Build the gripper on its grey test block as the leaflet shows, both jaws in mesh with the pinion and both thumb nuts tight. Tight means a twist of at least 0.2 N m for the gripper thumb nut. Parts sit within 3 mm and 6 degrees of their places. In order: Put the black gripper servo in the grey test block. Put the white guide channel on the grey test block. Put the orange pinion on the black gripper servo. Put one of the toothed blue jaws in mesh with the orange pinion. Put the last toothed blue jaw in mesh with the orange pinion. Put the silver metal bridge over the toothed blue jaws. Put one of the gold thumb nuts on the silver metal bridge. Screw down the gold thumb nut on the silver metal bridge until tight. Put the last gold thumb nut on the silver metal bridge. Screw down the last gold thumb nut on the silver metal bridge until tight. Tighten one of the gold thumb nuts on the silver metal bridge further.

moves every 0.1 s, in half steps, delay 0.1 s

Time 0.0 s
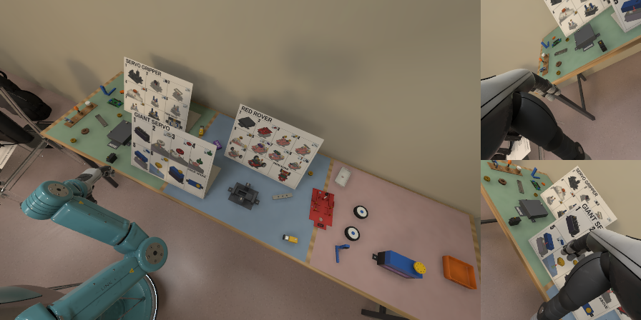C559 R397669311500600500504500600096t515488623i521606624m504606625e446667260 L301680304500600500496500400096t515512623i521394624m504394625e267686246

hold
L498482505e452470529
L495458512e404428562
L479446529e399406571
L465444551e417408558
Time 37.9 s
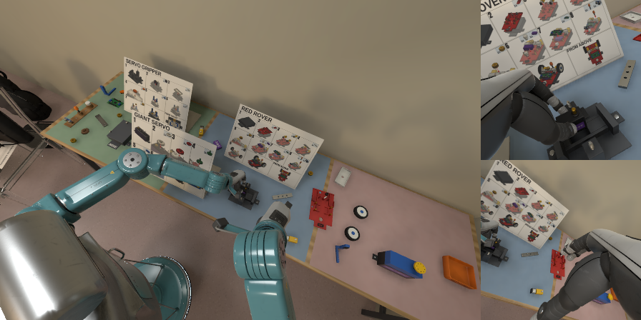C559 R529632276500600500565500576096t515488623i521606624m504606625e527625200 L521717337532594485458500409007t515470625i515440626m506456564e424661331

L500510500
hold
L500500500
hold
L499500498503500501500
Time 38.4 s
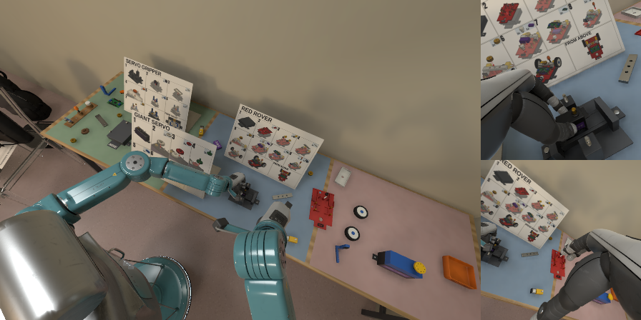C559 R529632276500600500565500576096t515488623i521606624m504606625e527625200 L522719337532594486458500409007t515470625i515440626m506456564e424662331

L499500498506500499500
L501502497511500499500
L499502498511500499500i501507498
L498500496511500499500
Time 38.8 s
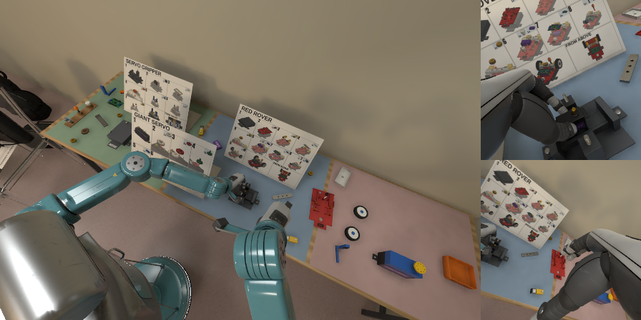C559 R529632276500600500565500576096t515488623i521606624m504606625e527625200 L522720336532594491458505409007t515470625i515440626m506456564e424662330

L498500496511500499500
L500502496509500500500
L501502497509500500500
L500500496509500500500e501510497
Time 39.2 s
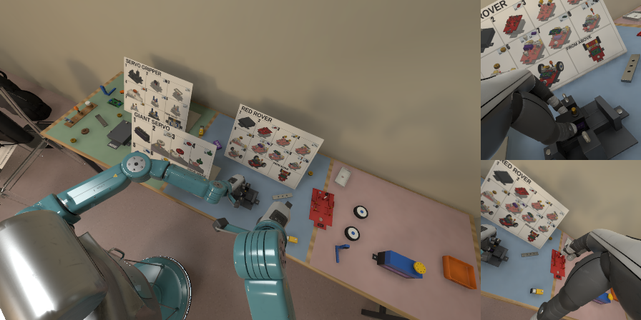C559 R529632276500600500565500576096t515488623i521606624m504606625e527625200 L521720336533595498458513410007t515470625i515440626m506456564e425662329

L498502496508500498500
L499506498506500499500e498518501
L500510500e500520500
L500508500e498518501
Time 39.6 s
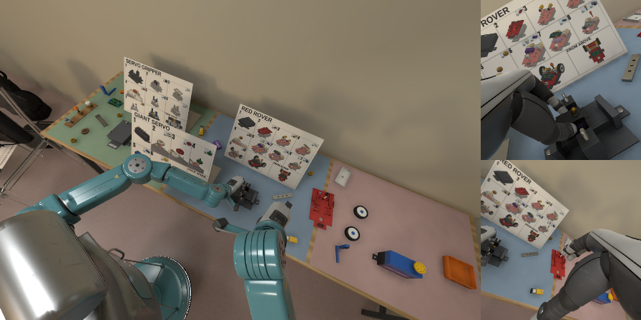C559 R529632276500600500565500576096t515488623i521606624m504606625e527625200 L521721336533594503458517411007t515470625i515440626m506456564e425664329

L500504500e498512501
L504502498499500498500
L504502498497500495500
L497504499494502488500
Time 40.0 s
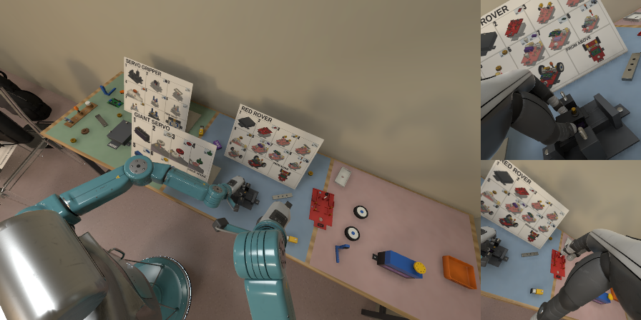C559 R529632276500600500565500576096t515488623i521606624m504606625e527625200 L522722336535594502459517411007t515470625i515439626m506456564e424667330

L492506502490502480500
L491506500491502487500
L496504497494500496500
L502502499489500505500
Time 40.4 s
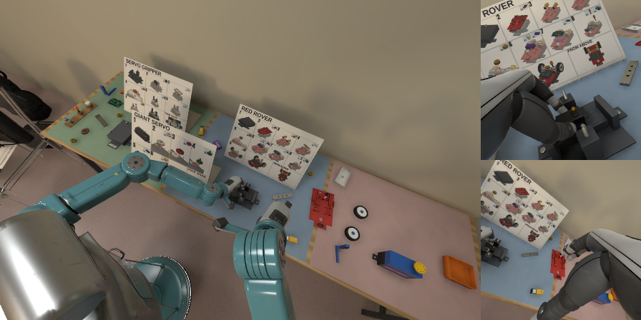C559 R529632277500600500565500576096t515488623i521606624m504606625e527625200 L521722336543590497459516410006t515469624i515439626m506456564e420669334

L504502503483500511500
L505502506479500513500
L505504509480500510500
L503504505488500506500
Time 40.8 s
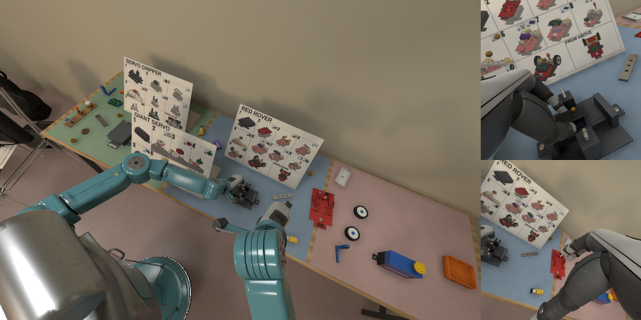C559 R529632276500600500565500576096t515488623i521606624m504606625e527625200 L521723337536592484459500409007t515469624i515439626m506456564e422669332

hold
hold
L499504503
L499508503
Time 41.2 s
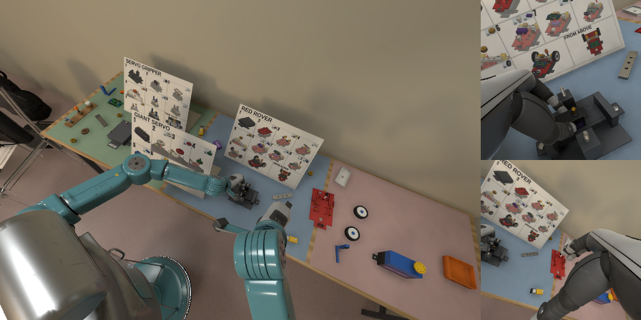C559 R529632276500600500565500576096t515488623i521606624m504606625e527625200 L521723337535592482459498409007t515469624i515439626m506456564e422669332

L499510503
L501510502
L501512502
L500512500
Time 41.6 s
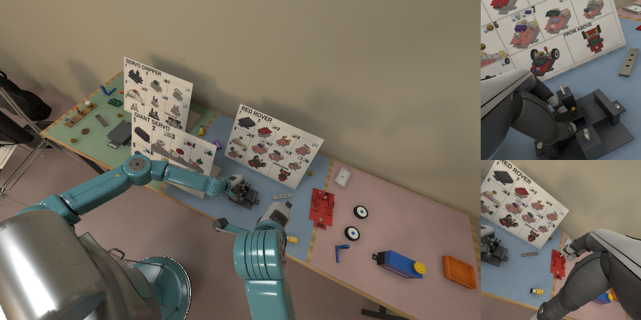C559 R529632276500600500565500576096t515488623i521606624m504606625e527625200 L521726337535592482459498409007t515469624i515439626m506456564e422670332

hold
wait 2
Lt501494498i501507498
Lt500498500i500502500
Lt500501500i500499500
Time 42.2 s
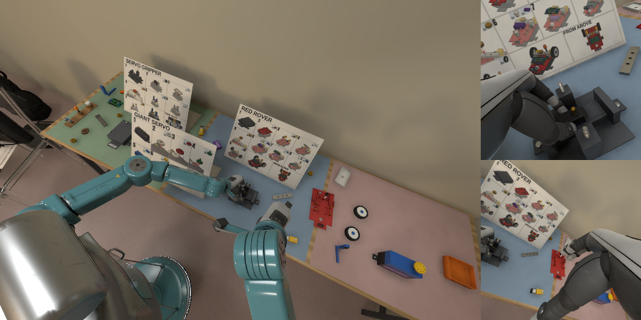C559 R529632276500600500565500576096t515488623i521606624m504606625e527625200 L521727337535592482459498409007t515469624i515439626m506456564e422671331

Lt500501500i500498500
Lt500502500i500498500
Lt500502500i499497500
Lt500505500i499492500m500500502
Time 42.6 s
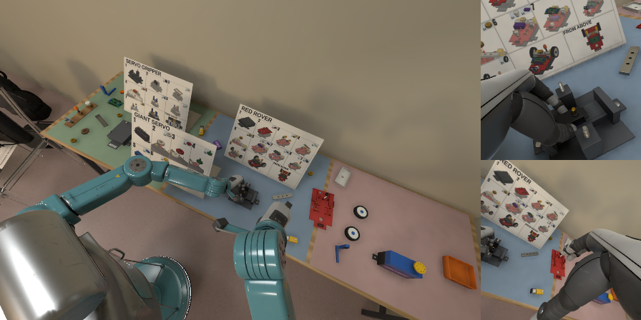C559 R529632276500600500565500576096t515488623i521606624m504606625e527625200 L521727337535592482459498409010t515472625i515437626m506456564e422671331

Lt500504500
Lt500501500i500494499m500501507
Li500497500
Li500498500m500500504
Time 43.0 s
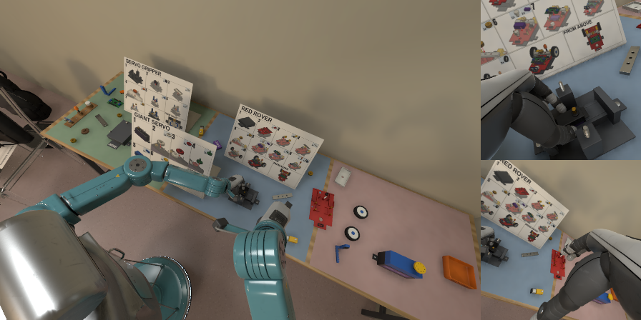C559 R529632276500600500565500576096t515488623i521606624m504606625e527625200 L521727337535592482459498409014t515474624i515433625m507457568e422671332

L501492502m500499503
L501484502t500501500m500500502
L501470502m500500502e500478504
L501456502m500500502e498470505
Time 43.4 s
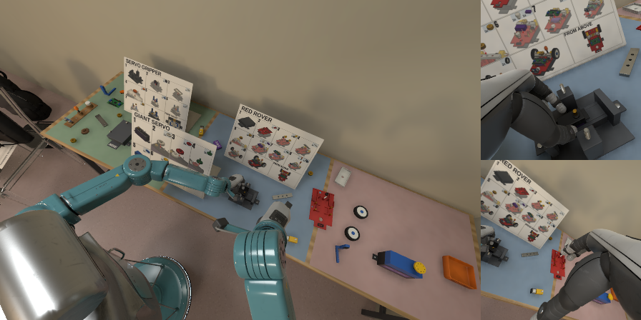C559 R529632276500600500565500576096t515488623i521606624m504606625e527625200 L521725337535592482459498409014t515474625i515433625m507457572e422671332

L503438501e498464505
L500426500i500498500e498460505
L500428500i500501500
L500440500
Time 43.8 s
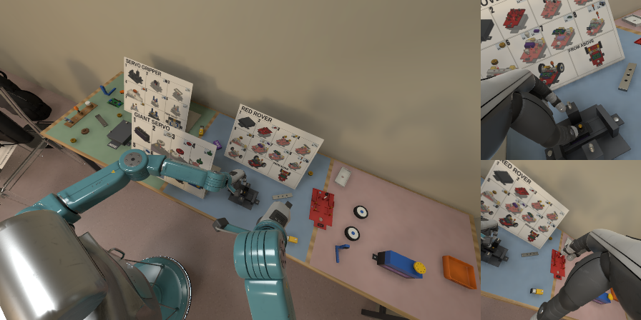C559 R529632276500600500565500576096t515488623i521606624m504606625e527625200 L521710337535592482459498409016t515475625i515431625m507456574e421661333

L500466500
hold
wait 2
Lt500501500i500498500m500500501
Lt500509502i500489502m499499510
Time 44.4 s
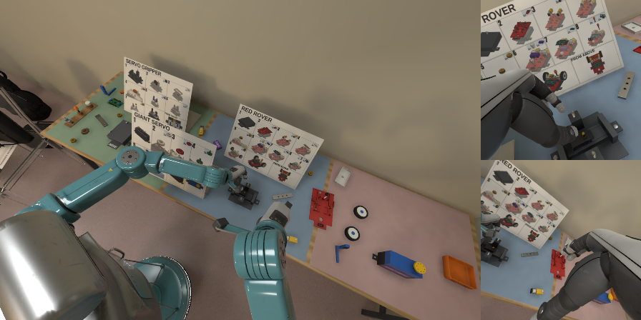C559 R529632276500600500565500576096t515488623i521606624m504606625e527625200 L521705337535592482459498409015t515475625i515432625m507456574e421659333

Lt500522502i503477502m498486535
Lt500531500i506469500m498462548
Lt501529497i508474497m498443540
Li506484497m502451519
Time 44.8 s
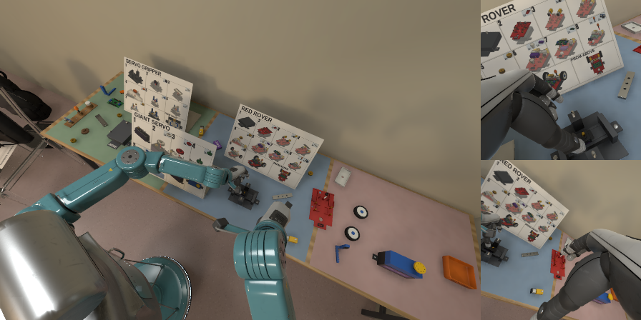C559 R529632276500600500565500576096t515488623i521606624m504606625e527625200 L521705337535592482459498409062t515498626i519405627m504436616e421659333

Lm502470503
Lm502487499
hold
Lt500501500
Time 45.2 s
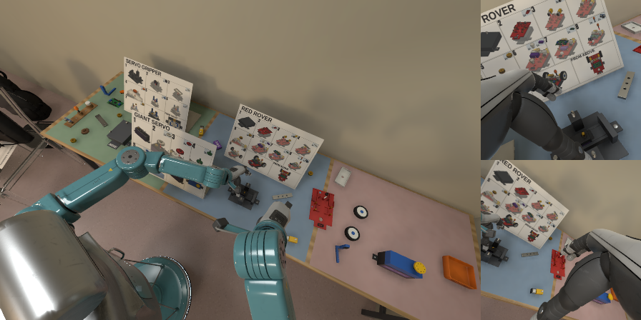C559 R529632276500600500565500576096t515488623i521606624m504606625e527625200 L521705337535592482459498409096t515511623i523394624m506395625e421660333

L500484500t500496501i500505501m500507500
L500458500t500490501i500511501m500512500
L500434500502498499500t500487501i501512501m500512500
L500418500t500495501i500502500m500501500e502452495
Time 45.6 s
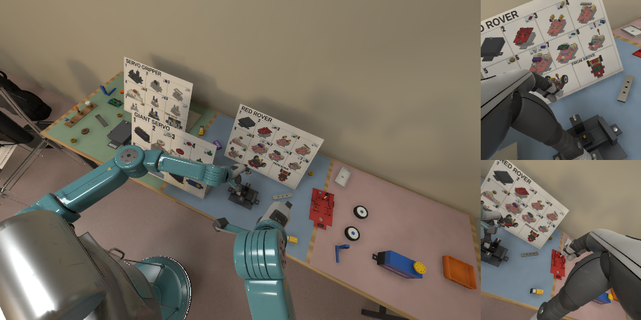C559 R529632276500600500565500576096t515488623i521606624m504606625e527625200 L521700337535592483459498409089t515507624i523403626m506402625e421658333

L496414502503496501500t500484502i500506501m500505500
L488418511504490503500t500502500i500502500m500503500
L481448521503484505500m500504500
L474490529503480505500t500506498
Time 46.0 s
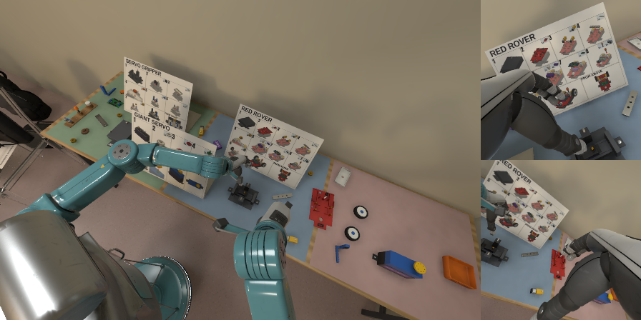C559 R529632276500600500565500576096t515488623i521606624m504606625e527625200 L520682339535593486464500407074t515497626i524408626m506407625e421648332

L479516524502484504500
L488514513501492502500t500498499
L497504504t500496500i500502500m500503500
Lt500483501i500509500m500509499
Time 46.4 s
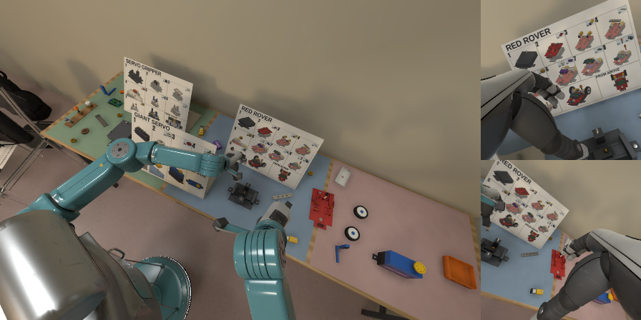C559 R529632276500600500565500576096t515488623i521606624m504606625e527625200 L516684343534594490473500404077t516500624i524408626m506408625e420647333

Lt500499500i500500499m500499500
Li500497500m500497500 B501499500
B503496500
Li500498500 B506491499
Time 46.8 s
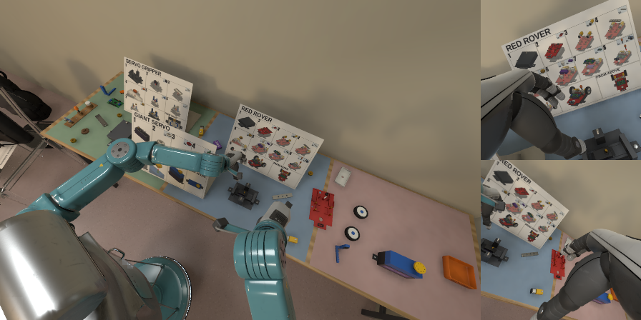C559 R530632276500600500565500576096t515488623i521606624m504606625e527625200 L516684343534594491473500404072t515496625i524409625m506409625e420647333

B509486498
Lt500501500 B512482498
B515477498
B518472497
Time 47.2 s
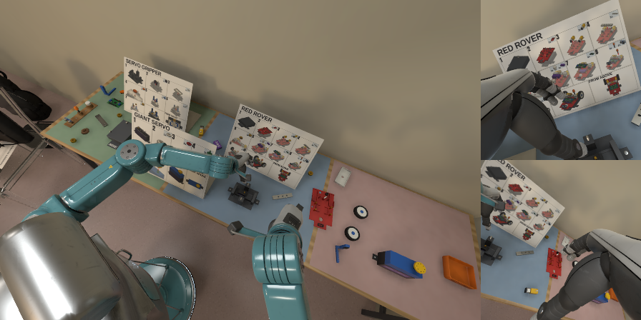C559 R538632275500600500566500575096t515488623i521606624m504606625e534625198 L525684341534594490472500404075t515498624i524408625m506408625e427647332

B521468496
B524465496
B527461496
B529457496
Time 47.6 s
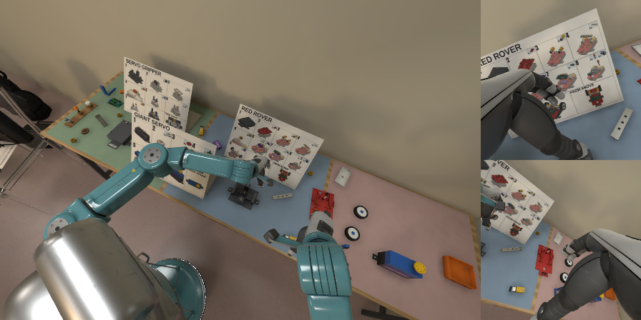C559 R559632270500600500567500575096t515488623i521606624m504606625e555625194 L547684337534594490471500404075t515499624i524408625m506408625e451647329

B530454495
B532451495
B534449495
B536446494
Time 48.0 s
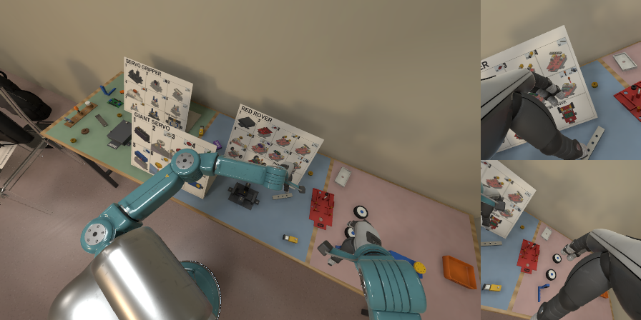C559 R585632265500600500568500574096t515488623i521606624m504606625e581625188 L574684332533594490470500405075t515499624i524408625m506408625e478647325

B537444494
B538442494
B539441494
B540440494
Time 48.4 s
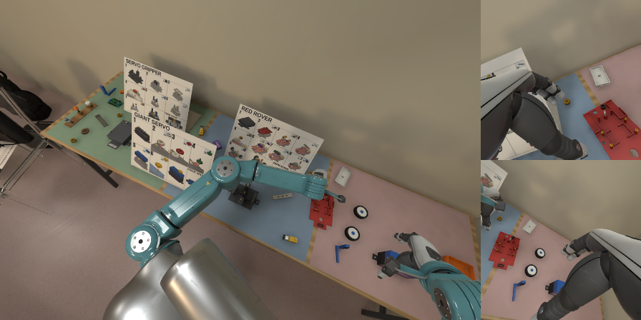C559 R612632258500600500569500572096t515488623i521606624m504606625e603625183 L602684325533594489468500405075t515499624i524408625m506408625e502647321

B540440494
B540440493
B540440493
B540440494
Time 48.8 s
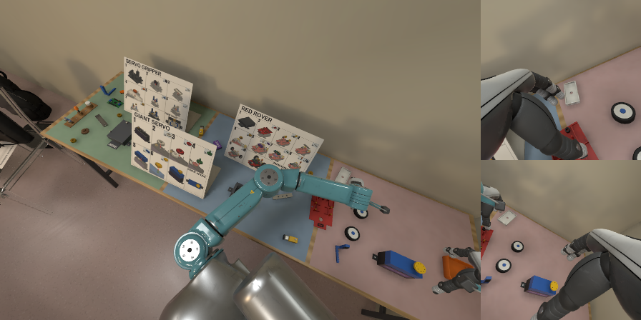C559 R645632250500600500570500571096t515488623i521606624m504606625e634625174 L636684317533594488466500406075t515499624i524408625m506408625e536647314

B539441494
B538442494
B537444494
B536446494
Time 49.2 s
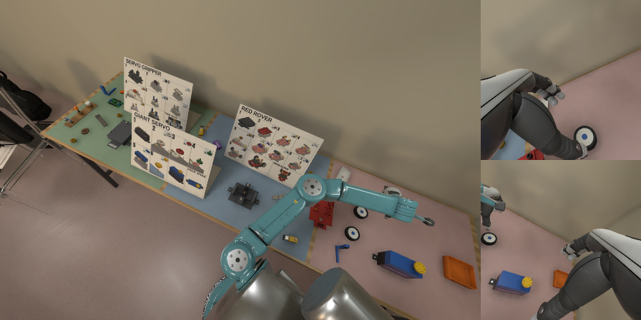C559 R676632241500600500572500570096t515488623i521606624m504606625e664625166 L669684308533594488464500407075t515499624i524408625m506408625e569647308

B534449495
B533451495
B531454495
B528457495
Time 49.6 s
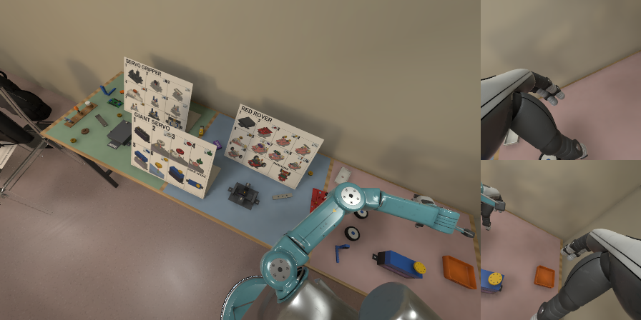C559 R703632233500600500573500569096t515488623i521606624m504606625e690625158 L697684301532594487463500407075t515499624i524408625m506408625e598647301

B526461496
B523465497
B521469497
B518473497
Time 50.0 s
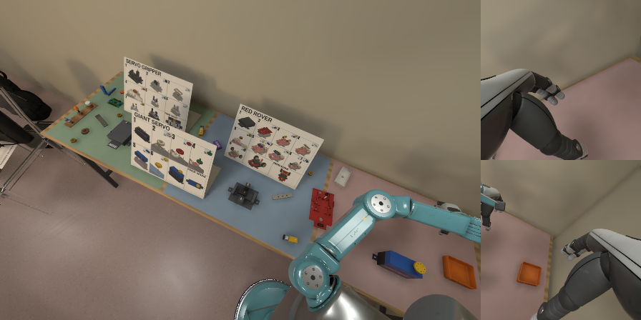C559 R726632226500600500574500568096t515488623i521606624m504606625e714625150 L720684294532594487462500408075t515499624i524408625m506408625e624647295

B515477497
B512482498
B509487499
B506491499
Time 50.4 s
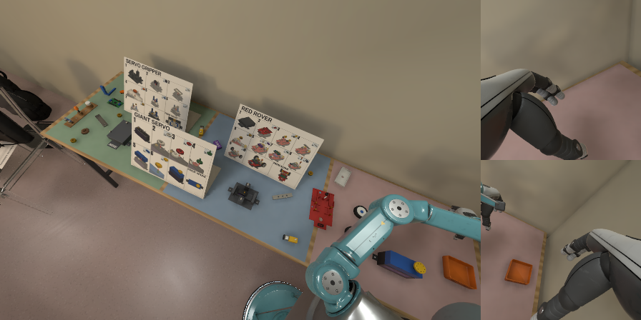C559 R735632223500600500574500567096t515488623i521606624m504606625e722625147 L730684291532594487461500408075t515499624i524408625m506408625e633647293

hold
hold
hold
hold
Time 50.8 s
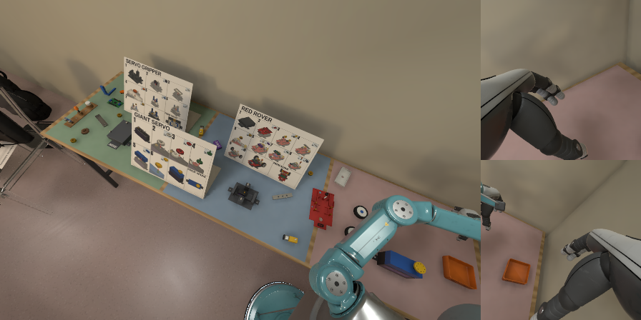C559 R736632222500600500574500567096t515488623i521606624m504606625e725625146 L732684290532594486461500408075t515499624i524408625m506408625e635647292

hold
hold
hold
L476506519502488504500
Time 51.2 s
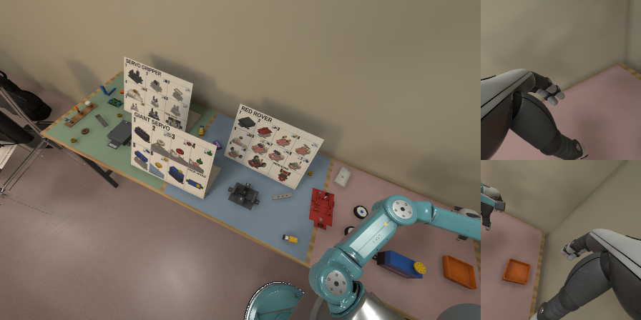C559 R736632222500600500574500567096t515488623i521606624m504606625e725625146 L732684290532594486461500408075t515499624i524408625m506408625e635647292

L453514540503476505500
L436518555502468508500
L428522561501466511500
L424522563501464511500e467496532
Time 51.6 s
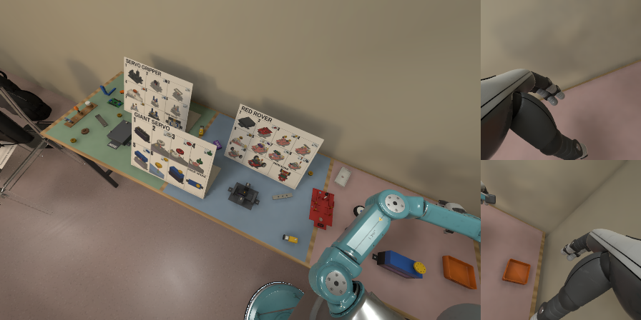C559 R736632222500600500574500567096t515488623i521606624m504606625e725625146 L721687299530595493478500402076t515499624i524408625m506408625e631647297

L423522564501462511500e470496529
L425520565501462511500e471500526
L425522565500462513500e471504523
L425522565499462512500e471506523
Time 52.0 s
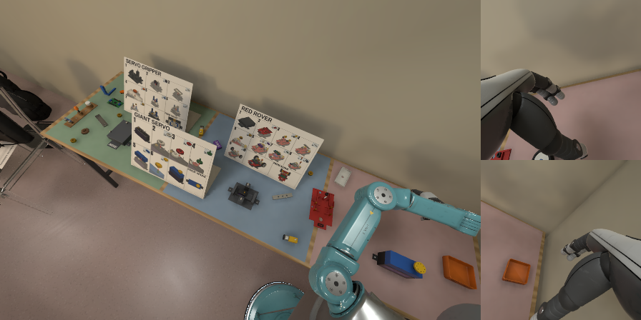C559 R737632222500600500574500567096t515488623i521606624m504606625e725626146 L702692315522597502509500400076t515499624i524408625m506408625e622648305

L425522565499462512500e469508523
L425522565496462511500e471510522
L425520565496462511500e468510521
L423522566496462511500e470510520
